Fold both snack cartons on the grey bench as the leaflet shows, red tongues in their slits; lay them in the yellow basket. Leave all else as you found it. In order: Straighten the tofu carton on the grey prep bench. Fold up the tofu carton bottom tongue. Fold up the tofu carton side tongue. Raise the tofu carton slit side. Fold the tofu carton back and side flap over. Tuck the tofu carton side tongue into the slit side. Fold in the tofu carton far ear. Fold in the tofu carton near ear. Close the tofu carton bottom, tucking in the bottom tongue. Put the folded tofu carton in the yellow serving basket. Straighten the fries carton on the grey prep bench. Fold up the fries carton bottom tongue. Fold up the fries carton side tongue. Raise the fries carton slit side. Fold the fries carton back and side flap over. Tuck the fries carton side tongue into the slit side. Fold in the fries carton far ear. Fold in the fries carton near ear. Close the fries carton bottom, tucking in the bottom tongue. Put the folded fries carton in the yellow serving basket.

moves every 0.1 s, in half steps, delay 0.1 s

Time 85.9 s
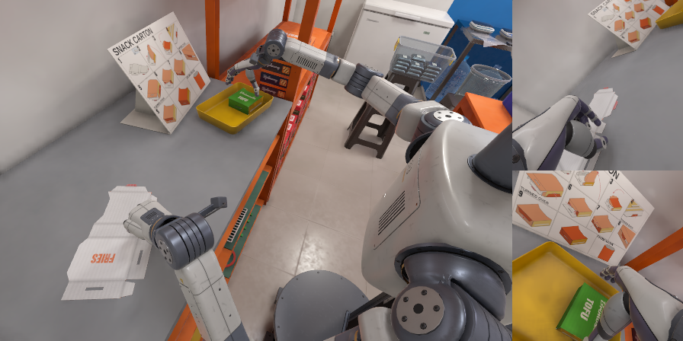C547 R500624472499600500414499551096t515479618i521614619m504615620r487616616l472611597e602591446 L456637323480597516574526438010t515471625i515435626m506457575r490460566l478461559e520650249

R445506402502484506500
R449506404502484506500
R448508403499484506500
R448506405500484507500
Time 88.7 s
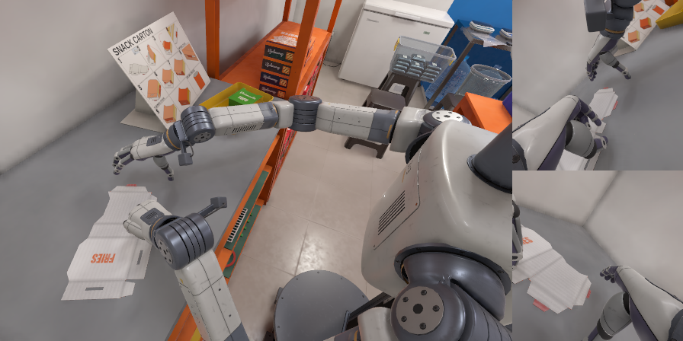C547 R439635362474597496404474488096t515479618i521614619m504615620r487616616l472611597e548602406 L456637323480597516574526438010t515471625i516435626m506457575r490460566l478461559e520650249

Lt546467484i503447492m498469546r499490535l500501513
Lt546451468i508433477m497417543r495448554l493479540
Lt521444457i508450475m499399514r493404531l482438538
Lt497455463i508475482m501425485r494411501l480418510
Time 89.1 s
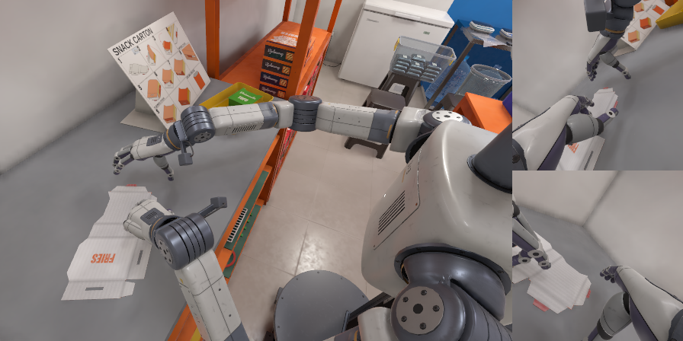C547 R439635362474597496404474488096t515479618i521614619m504615620r487616616l472611597e548602406 L456637323480597516574526438029t567433604i520375613m503404627r487433616l477454589e520650249

Lt487472477r498450482l485442490
Lt495491491i503499500m500493495l496481490
Lt496502504i502507507m500524515r501505503l499498499
Lt493511514i503514512m500580513r503554516l502518511
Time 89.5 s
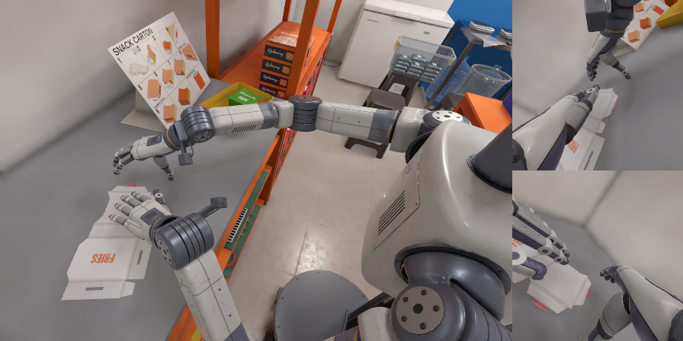C547 R439635363474597496404474488096t515479618i521614619m504615620r487616616l472611597e548602406 L456637323480597516574526438026t560398574i526360602m504353608r483362604l458385592e520650249

Lt484517518i503523516m501603473r506595490l513561506
Lt477519515i502522513m501577444r506587451l520577473
Lt482513507m501530449r504546443l515556455
Lt488507503i500508503l508517460
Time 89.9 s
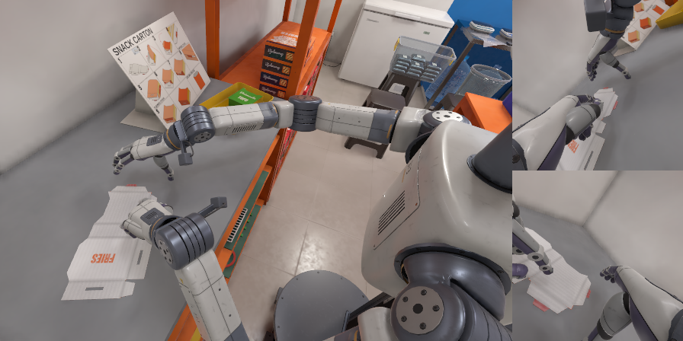C547 R439635363474597496404474488096t515479618i521614619m504615620r487616616l472611597e548602406 L456637323480597516574526438000t539416594i529386620m505460580r490462582l473458585e520650249

Lt497503500m500500493l503501484
Lt499502500m500499495r500499494l501499495
Rt505503501i500502499 Ll500499496
Rt534525504i501510495m500506499r500502499 Lr500499497
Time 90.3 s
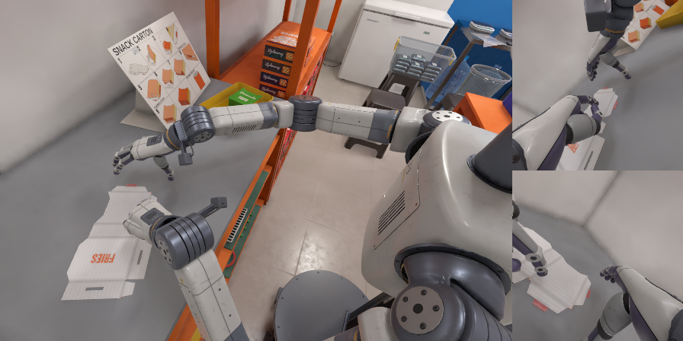C547 R439635363474597496404474488096t515479618i521614619m504615620r487616616l472611597e548602406 L456637323480597516574526438000t533421594i529391621m505460566r490463561l478463557e520650249

Rt558557494i503516491m500518496r499509496l498502498
Rt555586473i505524481m500527490r497519491l494505496
Rt517596456m500529484r496521488l490512488
Rt486572461m500520486r496517488l491509491
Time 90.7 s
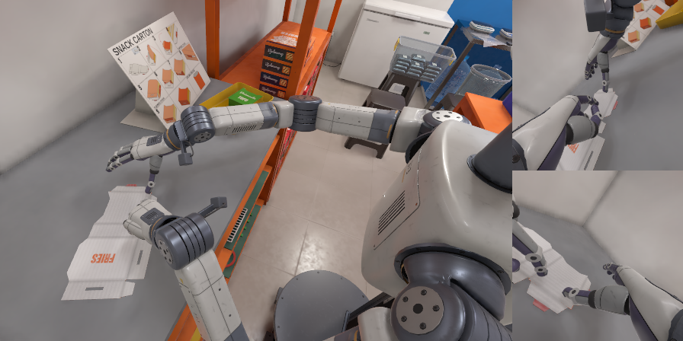C547 R439635363474597496404474488075t581547605i525636605m504638614r486630610l468614596e548602406 L456637323480597516574526438000t533422594i529391621m505460564r490463559l478462555e520650249

Rt475539479i501505495r498510491
Rt487511496i501501499m501502499l497501498
Rt494498506i501494507m500479515r500494505l498500499
Rt492489513i502483515m501422520r503445522l502476515
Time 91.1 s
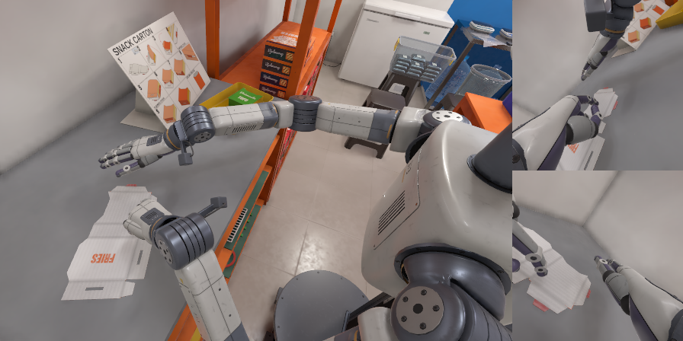C547 R439635362474597496404474488032t560601576i527642598m504652604r483644599l461620589e548602406 L456637323480597516574526438000t533422594i529391621m505460564r490463559l478462555e520650249

Rt484484516i502477518m501393483r506402498l511435510
Rt476483513i501476515m501416446r507408456l516420477
Rt481488508i500484509r501449442l512445453
Rt490493502i500491504r500490462
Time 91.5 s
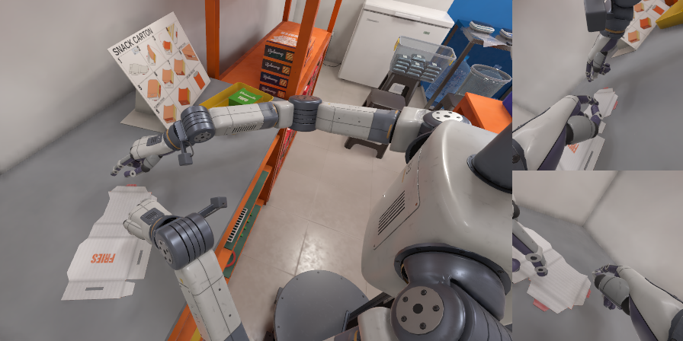C547 R439635362474597496404474488000t539583595i529616618m505541581r488539585l473542586e548602406 L456637323480597516574526438000t533422594i529391621m505460564r490463559l478462555e520650249

Rt497498498i500496502m500500493r501500489l503499484
Rt499498499m500501495r501501494l501501495
R500508500t500498501l501501496 L500508500
R500524500502498499500t500498501 L500522500
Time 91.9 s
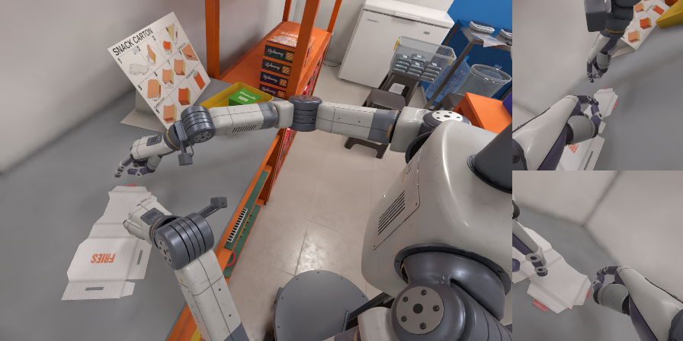C547 R439635363474597496404474488000t533579594i529610621m505540565r490537561l478537557e548602406 L456637323480597516574526438000t533422594i529391621m505460564r490463559l478462555e520650249

R502538499t499499500r500500499 L500532500
R502542499t500500499 L501534502
R502542499 L501534502
R500540500 L500534500
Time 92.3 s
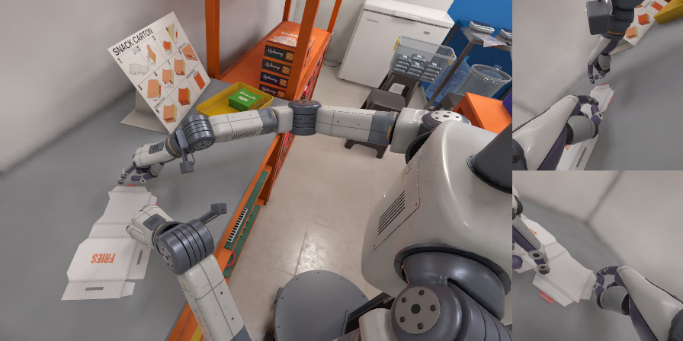C547 R439643363475597497404475487000t533578595i529610621m505541564r490537559l478538555e549605405 L457644323480597516574525438000t533422594i529391621m505460564r490463559l478462555e523652248

R500534500 L500530500
R500526500 L500526500
R500518500 L500518500
R503516501 L500514500502500499500
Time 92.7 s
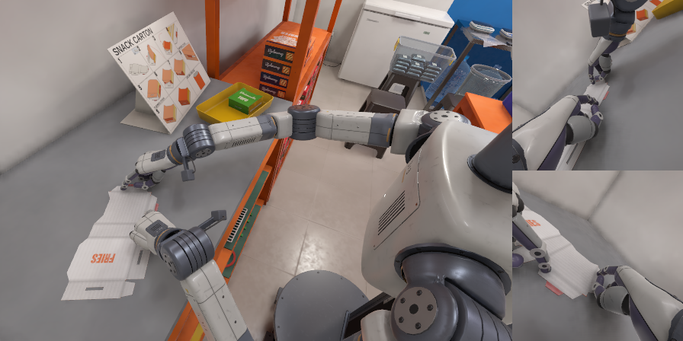C547 R439649362474597497404474487000t533578594i529611621m505541564r490537559l478538555e549608404 L457649323480597517574526438000t533422594i529389621m505460564r490463559l478462555e526654246

R504514502 L502514503
R509512506i500497501 L506512506499504498500
R518512514501502497500i500495502 L515510512496508498500
R533510522501504497500e524502534 L524510520496512498500i501503502
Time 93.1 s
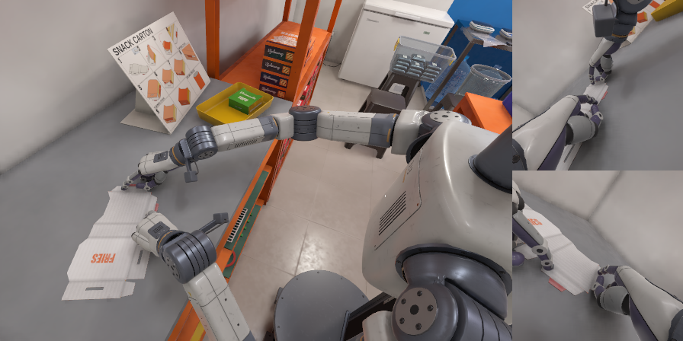C547 R441650363473596496405473487000t533578594i529615619m505541564r490537559l478538555e550610405 L457650324479596518573528438000t533422594i528387620m505460564r490463559l478462555e528654245

R545508531501504497500i500493503 L532508525498516497500i502503502
R552508534501504497500i500492503 L538508526498518497500i502505502
R556508533500506496500i500491503 L539508525496520498500i502506503
R558508532500506496500i500490504 L541508524496520498500i502507503
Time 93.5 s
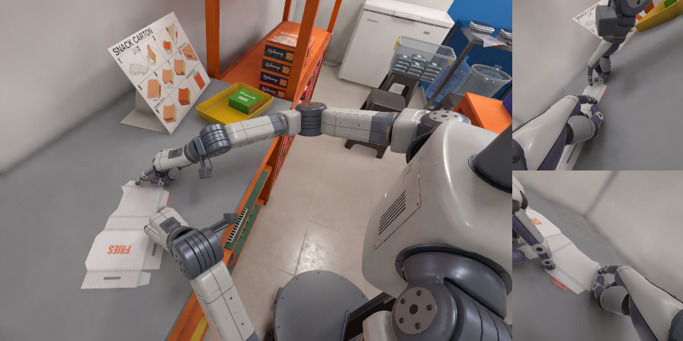C547 R450650369473596497404472490000t533578594i529616619m505541564r490537559l478538555e557611413 L464650328481596521566528431000t533422594i528386620m505460564r490463559l478462555e529655245

R559508534502506496500 L539508525496520498500i502508503
R557508535502506496500i500490504 L537508524496518498500i502509503
R557508535500506496500i500488504 L535508523496518498500i502509503
R557510535500506496500i499487504 L533508522495516496500
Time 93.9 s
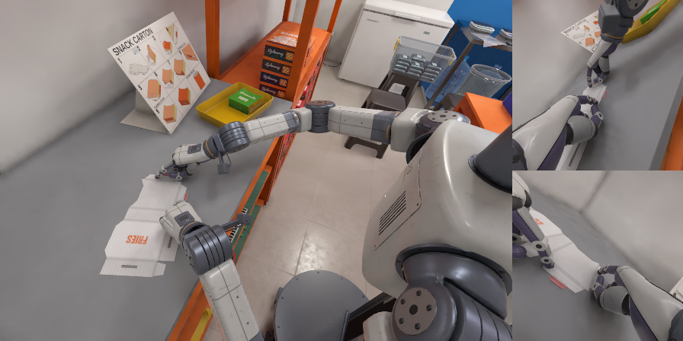C547 R461650375472596499404472494000t533578594i530614619m505541564r490537559l478538555e566614422 L472649333483596523557528423000t533422594i529388621m505460564r490463559l478462555e529655245

R559510534500506496500e548498538 L533508522495516496500i501508503
R559510534501506494500i498488504 L531510523496516498500i501508503
R557510535501506494500 L531510523496516498500i501508503
R559512534501508494500i498488504 L532510525495514496500
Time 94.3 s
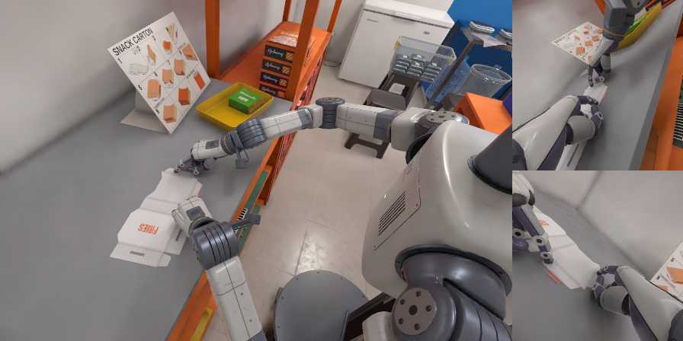C547 R473649381472596500404472498000t533578594i529612620m505541564r490537559l478538555e577614430 L478649337485596525549529418000t533422594i529389621m505460564r490463559l478462555e529655245

R559512534501508494500i498488504 L533510526495514496500
R559512534500508496500 L535510530496516498500i502507502
R560512535500508496500i498487505 L535510530494516499500
R558512536501508494500 L536510531494516499500i502507502
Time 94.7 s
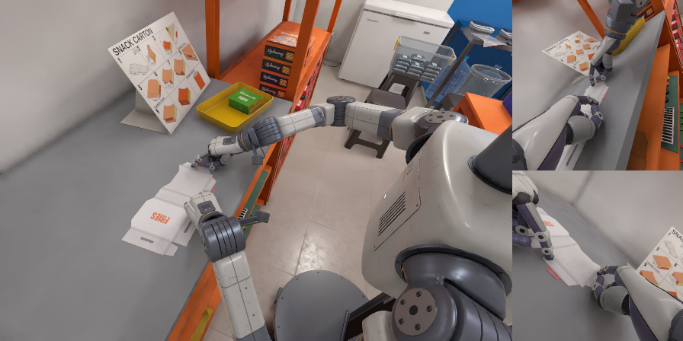C547 R485649388472596501404472503000t533578594i529611621m505541564r490537559l478538555e588615435 L485649342488596526541529413000t533422594i529390622m505460564r490463559l478462555e529655247

R555512534i498487504 L535510530493514497500
R549512533500500493500i498487504 L531512527495514496500
R542512530e543478520 L527512523496512498500e503502519
R531512523498498494500i498487504 L520512516494508499500
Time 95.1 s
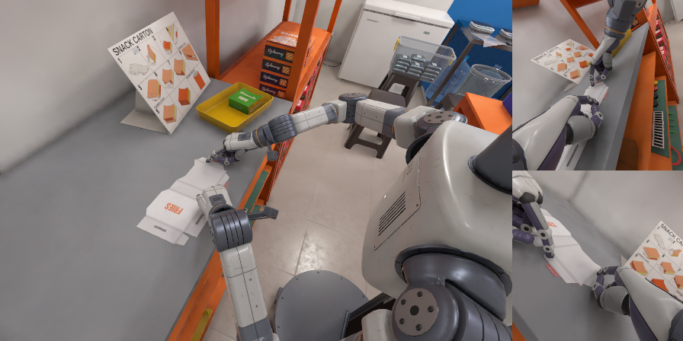C547 R495649394472596502404472505000t533578594i529611621m505541564r490537559l478538555e599613440 L491649348491596527533529410000t533422594i529391622m505460564r490463559l478462555e528656250

R518506514 L512504511494506499500
R509496506i498487504 L506494506
R503486505501500494500 L502484503i501505501
R502478503i498490502 L500476500
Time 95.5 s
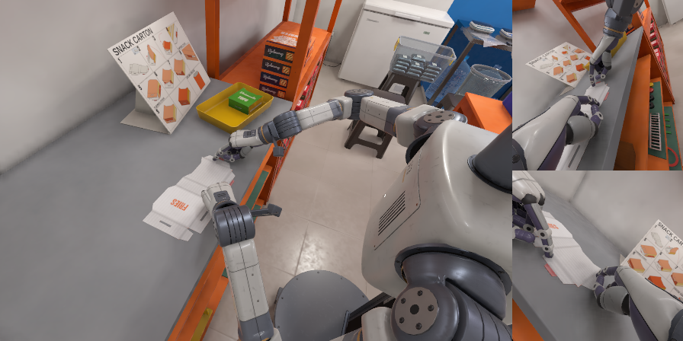C547 R498648396473596501404473504000t533578594i528604624m505541564r490537559l478538555e604610442 L494648349492596526530527409000t533422594i530394623m505460564r490463559l478462555e528656252

R501464502i499492502 L500476500i499499499
R500446500i500503499 Li499495499
R500452500i501509498 L500496500i499494499
R500474500i501510497 Li499496499
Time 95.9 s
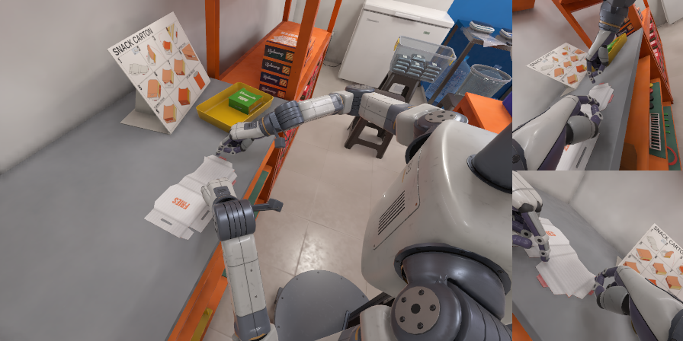C547 R498641397474597501403474504000t533578594i527597625m505541564r490537559l478538555e603607443 L494645349492596525530526408000t533422594i530394622m505460564r490463559l478462555e526655254

Ri501509497
hold
Ri501503499
hold
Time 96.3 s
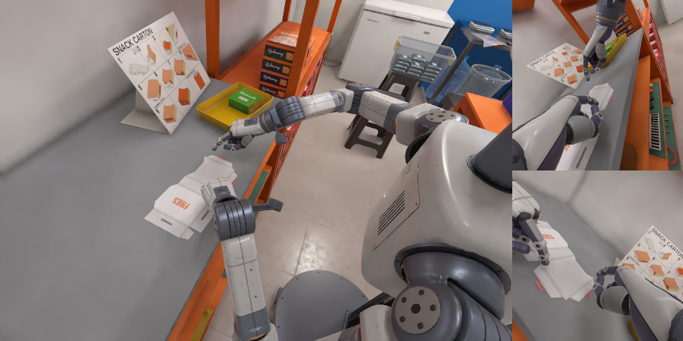C547 R498638396475597501403474504000t533578594i529610622m505541564r490537559l478538555e602605443 L494644349492596525530526408000t533422594i529390621m505460564r490463559l478462555e525655254

Rt499494508i498500500m500500501
Rt497472524i494499501m500500503r500501501
Rt491444531i489497502m501501507r500500502l500500501
Rt487428522i490496502m501501507r500501505l501500502
Rt487444508i493497501m501501505r500501504l500501504
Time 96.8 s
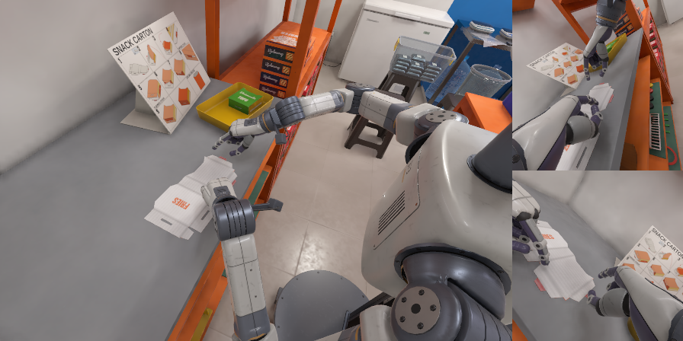C547 R498638396475597501403474504019t528541623i520609623m506541569r490538560l478538555e602605443 L494644349492596525530526408000t533422594i529390621m505460564r490463559l478462555e525655254

Rt490461497m500502504
Rt494480496r500501501
Rr500502502l501500501
Rl501500501
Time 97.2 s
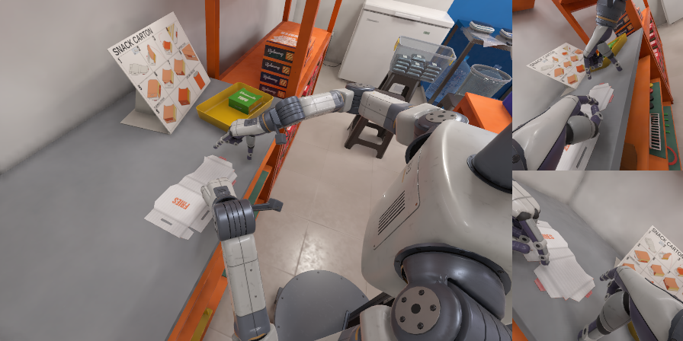C547 R498638396475597501403474504070t516490624i516606623m506543574r490539564l478539559e602605443 L494645349492596525530526408000t533422594i529390621m505460564r490463559l478462555e525655254

Rr500501501
Rr500500501
R499500498t500504501i499492502
R500496496t500511501i499481498 L494498502497506499500
R499492491500502500500t500512501 L489494505496514500500
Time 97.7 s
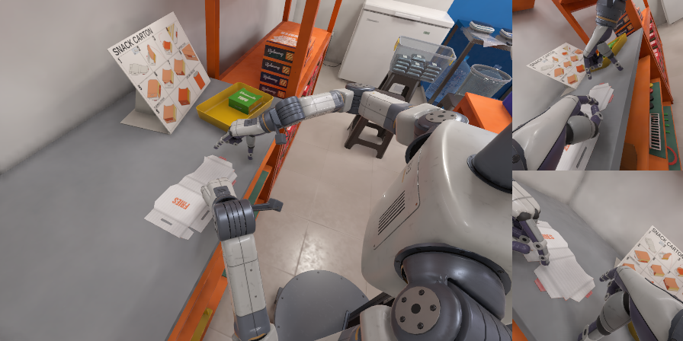C547 R498638396475597501403474504067t515490624i515601625m506543574r491540566l479539560e602605443 L494645349492597525530526408000t533422594i529390621m505460564r490463559l478462555e525655254

R498484482499506498500t500512499i500487490 L483490506493524500500
R497482473500508496500t500510494i501489485 L483490506493532500500
R496484467498512494500t500512486i500496492 L483490506491536501500
R496492467498516494500t501511484i501497493 L486490504490538499500
